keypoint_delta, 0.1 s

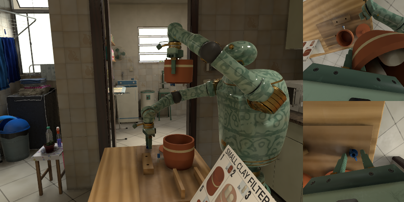R -27 512 1248, 0 100 1, -32 -1 95, 42. L 121 49 1136, -2 100 -5, 41 5 91, 10. Base. Camera 540, 0 18 98, 100 2 0

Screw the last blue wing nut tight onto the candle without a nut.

R501499500487501535511501464 L500495497498499498506501515 B500500500
